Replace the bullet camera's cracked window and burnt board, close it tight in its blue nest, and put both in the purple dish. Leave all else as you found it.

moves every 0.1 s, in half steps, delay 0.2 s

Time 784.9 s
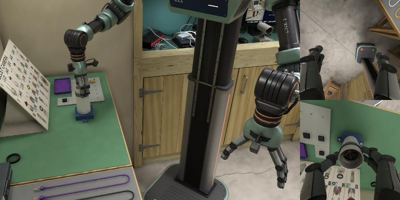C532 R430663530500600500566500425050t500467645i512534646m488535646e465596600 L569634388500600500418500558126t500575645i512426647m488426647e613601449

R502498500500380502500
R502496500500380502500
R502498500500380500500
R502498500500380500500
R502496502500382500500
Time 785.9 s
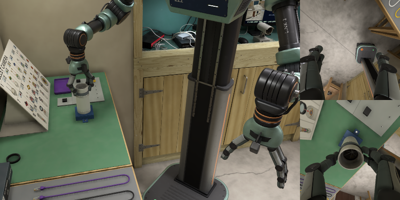C532 R430662529500600500563500577050t500467645i512534646m488534646e465595600 L569634388500600500418500558126t500575645i512426647m488426647e613601449

hold
hold
hold
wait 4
R502474496
R504456484500504502500
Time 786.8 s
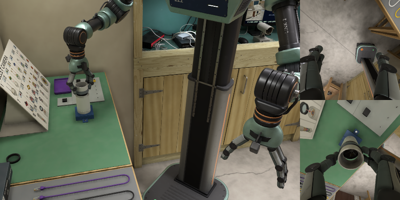C532 R430660529500600500563500577050t500467645i512534646m488534646e464594601 L569634388500600500418500558126t500575645i512426647m488426647e613601449

R507472454500512502500
R512504423500520500500
R519526401500524500500
R519532395500526500500
R519542401500526500500
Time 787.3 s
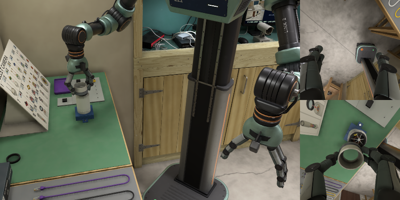C532 R431657518500600500571500571050t500467645i512534646m488534646e467601592 L569633388500600500418500558126t500575645i512426647m488426647e613601449

R516554411500524500500
R511576435500516502500
R508594463500510502500
R504600478498506502500
R504594484498506502500
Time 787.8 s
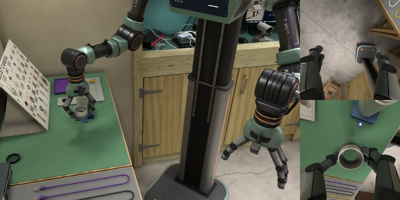C532 R435672495500600500583500556050t500467645i512534646m488534646e481613561 L569634387500600500418500558126t500575645i512426647m488426647e613601449

R501570490
R501548494
R500522500
hold
hold
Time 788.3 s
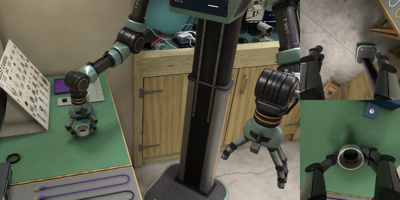C532 R435691492499600500585500553050t500467645i512534646m488534646e483613553 L569634387500600500418500558126t500575645i512426647m488426647e613601449

Rt500522494i500482496m500482496
R500500502500498500500t500508498i500493499m500493499
Rt500499500i500501500m500501500
R500498504500502500500t500498500i500502500m500502500
R502484504t500498500i500503500m500503500
R502466502t500497500i500504500m500504500
